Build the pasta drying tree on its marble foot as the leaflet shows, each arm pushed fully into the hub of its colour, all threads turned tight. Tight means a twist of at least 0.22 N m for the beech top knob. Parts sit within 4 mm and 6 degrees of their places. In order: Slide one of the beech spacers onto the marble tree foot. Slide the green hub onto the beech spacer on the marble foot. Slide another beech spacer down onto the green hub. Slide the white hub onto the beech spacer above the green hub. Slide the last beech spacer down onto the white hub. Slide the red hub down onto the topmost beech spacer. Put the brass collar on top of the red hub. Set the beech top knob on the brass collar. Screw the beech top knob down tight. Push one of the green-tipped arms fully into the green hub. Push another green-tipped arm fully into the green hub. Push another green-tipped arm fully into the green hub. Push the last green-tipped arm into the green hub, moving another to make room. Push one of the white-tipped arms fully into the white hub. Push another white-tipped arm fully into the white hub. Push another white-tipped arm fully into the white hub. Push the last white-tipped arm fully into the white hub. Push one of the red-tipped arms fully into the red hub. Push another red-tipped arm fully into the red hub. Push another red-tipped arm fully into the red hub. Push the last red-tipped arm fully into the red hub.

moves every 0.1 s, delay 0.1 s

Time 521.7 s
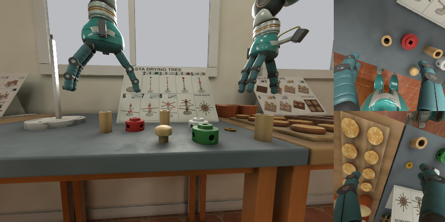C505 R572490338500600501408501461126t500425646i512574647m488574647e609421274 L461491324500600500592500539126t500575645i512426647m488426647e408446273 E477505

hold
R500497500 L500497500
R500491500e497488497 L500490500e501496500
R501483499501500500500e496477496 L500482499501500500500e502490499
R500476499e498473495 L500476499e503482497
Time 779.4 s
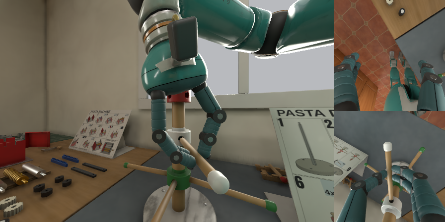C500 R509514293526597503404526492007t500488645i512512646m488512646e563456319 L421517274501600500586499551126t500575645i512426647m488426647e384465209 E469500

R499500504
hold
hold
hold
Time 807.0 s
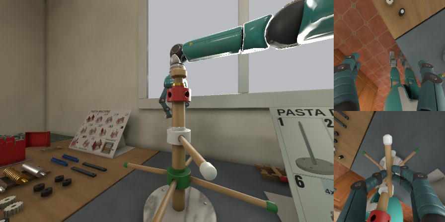C500 R502502349488598482592517534008t500487645i512512646m488512646e572451317 L421516273501600500586500551126t500575645i512426647m488426647e384465209 E469500

R448502471494462505500e447508502
R453505466492461507500e452512501
R459510461490459508500e456516499
R472517459488457510500e469520500
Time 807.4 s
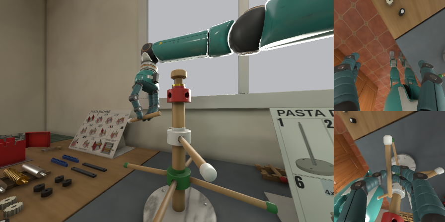C500 R480504335496594467556530578008t500487645i512512646m488512646e549454318 L421517274501600500586500551126t500575645i512426647m488426647e384465209 E469500

R485520459487458512500
R501522471489468510500
R511517486493479509500
R512511496497489506500
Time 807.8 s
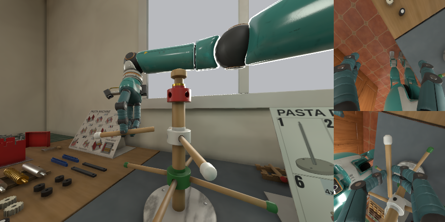C500 R476512320504588452502548588008t500487645i512512646m488512646e541463318 L421517273501600500586499551126t500575645i512426647m488426647e384465209 E469500

R506506499499495502500
R502502499499498500500
hold
hold
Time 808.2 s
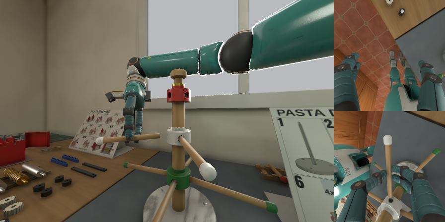C500 R478514319505587450494550586008t500487645i512512646m488512646e544466320 L421517273501600500586499551126t500575645i512426647m488426647e384465209 E469500

hold
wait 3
R505499502500501503500
R511499502500501505500
R512499502
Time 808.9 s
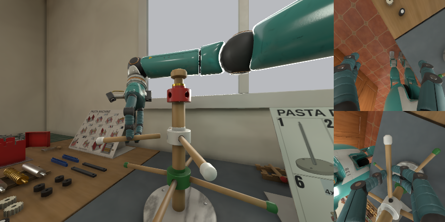C500 R479514320503587450493550587008t500487645i512512646m488512646e546466320 L421517273501600500586499551126t500575645i512426647m488426647e384465209 E469500

R508499501
R504500500
R503500500
hold
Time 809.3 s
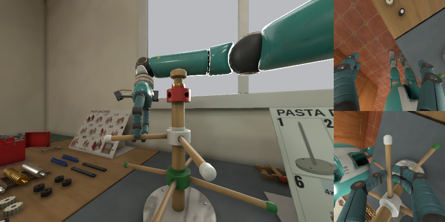C500 R483514320501587450492549587008t500487645i512512646m488512646e551466321 L421517273501600500586499551126t500575645i512426647m488426647e384465209 E469500

hold
R501500500
hold
hold
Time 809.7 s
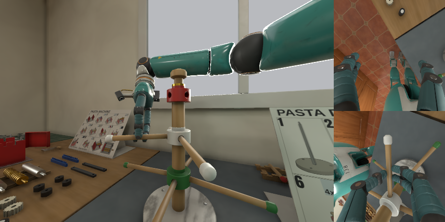C500 R483514320501587450492549587008t500487645i512512646m488512646e552466321 L421517273501600500586499551126t500575645i512426647m488426647e384465209 E469500

hold
R505500500500499499500
R509501500500499498500
R510501500500499498500
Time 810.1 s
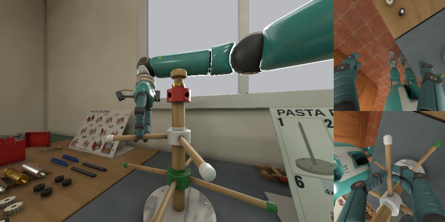C500 R484514320502587450492550587008t500487645i512512646m488512646e552466321 L421517273501600500586499551126t500575645i512426647m488426647e384465209 E469500

R507501500
R504500500500499499500
hold
hold
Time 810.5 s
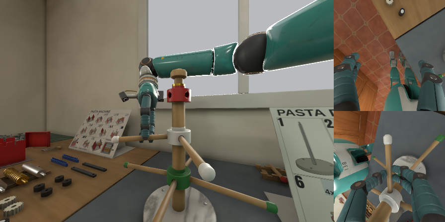C500 R487514320504587451492550586008t500487645i512512646m488512646e554466321 L421517273501600500586499551126t500575645i512426647m488426647e384465209 E469500

hold
R501500501t500505498i500497499m500496499
Rt500502500i500499500m500499500
Rt500499500i500501500m500501500
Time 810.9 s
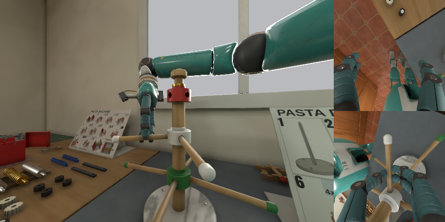C500 R487514320504587451492550586008t500487645i512512646m488512646e554466321 L421517273501600500586499551126t500575645i512426647m488426647e384465209 E469500

R501500500t500498500i500502500m500502500
Rt500497500i500503500m500503500
Rt500496500i500504500m500504500
Rt500494500i500505500m500506500
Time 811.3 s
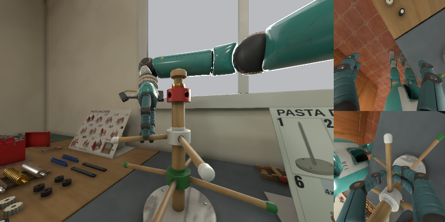C500 R487514320504587451492550586013t500484646i512515646m488514646e554466321 L421517273501600500586499551126t500575645i512426647m488426647e384465209 E469500

hold
R499497502i500503500
R498492505
R497486507
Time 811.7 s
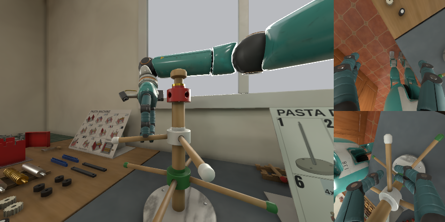C500 R487513321504587450492550586023t500479646i512519646m488519646e553466321 L421517273501600500586499551126t500575645i512426647m488426647e384465209 E469500

R497482510
R503479518506512498500
R512478526513528494500e522475496
R525485529516538495500
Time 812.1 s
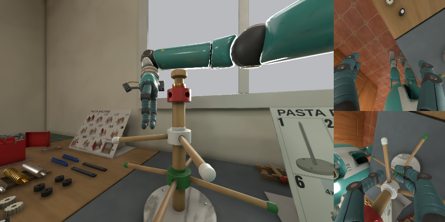C500 R488505327500590456505544590024t500479646i512520646m488520647e552462320 L421517273501600500586499551126t500575645i512426647m488426647e384465209 E469500

R536497527514542498500
R545507525510545500500
R551511523507546502500
R553513520504545504500
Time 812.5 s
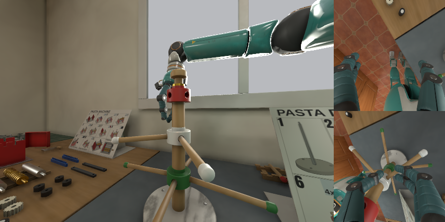C500 R504505340482596479562528573024t500479646i512520646m488520647e576455317 L421517273501600500586499551126t500575645i512426647m488426647e384465209 E469500

R554514516501544505500e563500472
R555515513497543505500e556500469
R556515511495541505500
R556517509493540505500
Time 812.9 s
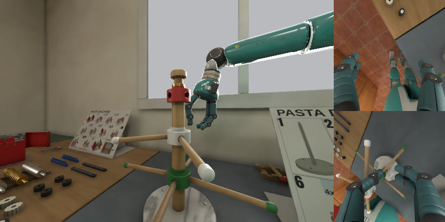C500 R528511347466594497592534519024t500479646i512520646m488520647e604455305 L421517274501600500586499551126t500575645i512426647m488426647e384465209 E469500

R556513507492539506500
R556514505490538505500
R556515504489537505500
R556514502488536505500
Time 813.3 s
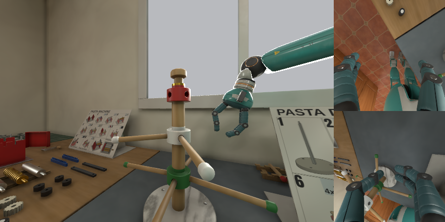C500 R553517350460591507583540460024t500479646i512520646m488520647e621456290 L421516273501600500586499551126t500575645i512426647m488426647e384465209 E469500

R557513500488536504500
R556512499487535503500
R557513498486535503500
R556512497486535502500e510501480
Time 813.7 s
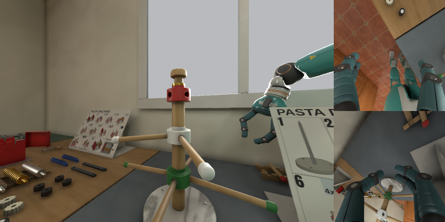C500 R578523350458590512545532416024t500479646i512520646m488520647e630456277 L421516273501600500586499551126t500575645i512426647m488426647e384465209 E469500

R556512496485535501500
R555511494485535501500
R556511492485535500500
R556509492486535499500
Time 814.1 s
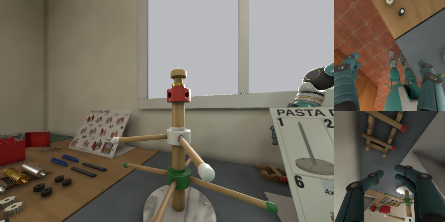C500 R603528347463592513492511401024t500479646i512520646m488520647e633456269 L421517274501600500586499551126t500575645i512426647m488426647e384465209 E469500

R556509491486536498500
R556509490486537497500
R555509489486537496500
R555510487487538495500
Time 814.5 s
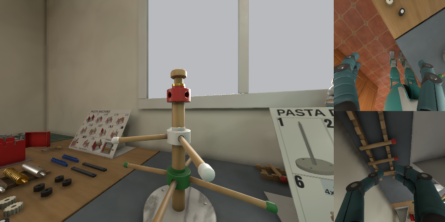C500 R628532343472595511441492420024t500479646i512520646m488520647e633454266 L421516273501600500586499551126t500575645i512426647m488426647e384465209 E469500

R554509486488538494500e499501503
R555509485488540493500e499503505
R553509485489542492500
R550510485491544491500
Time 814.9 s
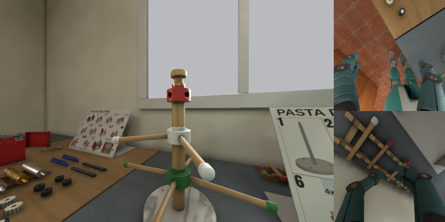C500 R653536336485599506405487471024t500479646i512520646m488520647e633454268 L421516273501600500586499551126t500575645i512426647m488426647e384465209 E469500

R544512485492544490500
R532511488494538492500
R517508494498527495500
R507506497500516498500
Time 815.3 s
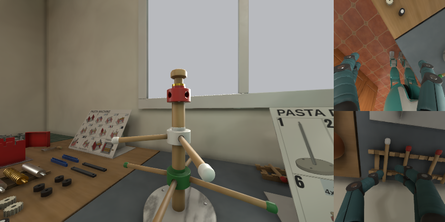C500 R670541330499600500405499531024t500479646i512520646m488520647e631455273 L421517273501600500586499551126t500575645i512426647m488426647e384465209 E469500

R503503499500508499500
R501501500
hold
R500500500500500500500
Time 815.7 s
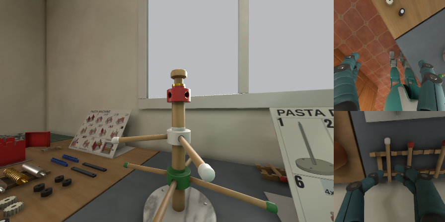C500 R671542330500600500409500541024t500479646i512520646m488520647e631456274 L421517273501600500586499551126t500575645i512426647m488426647e384465209 E469500

hold
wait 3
R500511499t500506500i500496501m500495500
R501521499
R501523499i500496500
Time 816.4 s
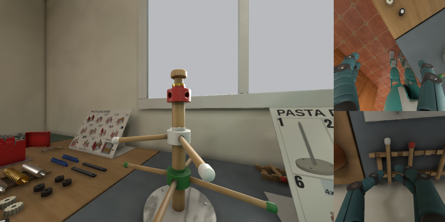C500 R671546330500600500409500541019t500481646i512518647m488518647e631456275 L421517274501600500586499551126t500575645i512426647m488426647e384465209 E469500

R501520499t500504499i500497499m500497499
R500517499t500501500i500498500m500499500
R501513500i500499500
R501510500t500499500
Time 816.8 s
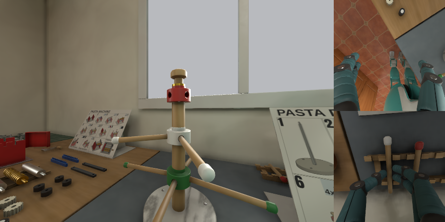C500 R672554329500600500409500541012t500485645i512515647m488515646e630459279 L421517273501600500586499551126t500575645i512426647m488426647e384465209 E469500

R500507500
hold
hold
hold
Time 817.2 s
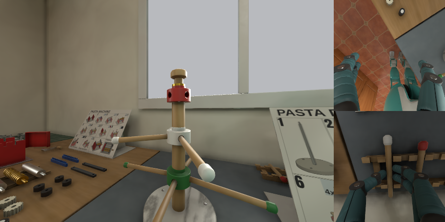C500 R672556329500600500409500541013t500485645i512515647m488515646e629461280 L421517273501600500586499551126t500575645i512426647m488426647e384465209 E469500

R500500500
Rt500504500i500496500m500496500
Rt500505500i500495500m500495500
Rt500505500i500495500m500495500
Rt500502499i500498499m500499499
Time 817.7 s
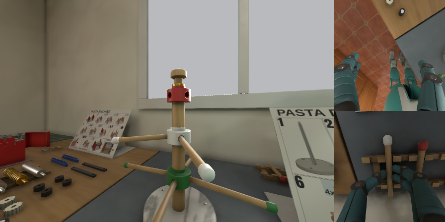C500 R672556329500600500409500541009t500487646i512513647m488513647e629461280 L421517273501600500586499551126t500575645i512426647m488426647e384465209 E469500

Rt500505497i500496498m500496498
Rt500508496i500494497m500494497
hold
hold
R500495500i500494498
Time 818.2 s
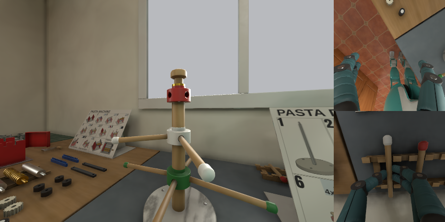C500 R672556329500600500409500541007t500487645i512512647m488512646e629461280 L421517273501600500586499551126t500575645i512426647m488426647e384465209 E469500

R500488500
R497478498500496500500
R491470495500491501500
R481461496499486501500e507482470
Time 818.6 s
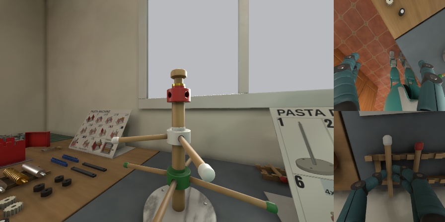C500 R671551329500600500408500539007t500487645i512512647m488512646e630458277 L421517273501600500586500551126t500575645i512426647m488426647e384465209 E469500

R471455498498481502500
R465455501497480502500
R462457504497481502500
R459459506497482503500
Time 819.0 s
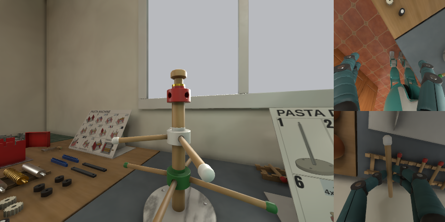C500 R660533328499600498401499515007t500487645i512512647m488512646e632450265 L421517274501600500586500551126t500575645i512426647m488426647e384465209 E469500

R457461506497483503500
R456463507498483503500
R455465507498483504500
R454467507498483504500e500503505
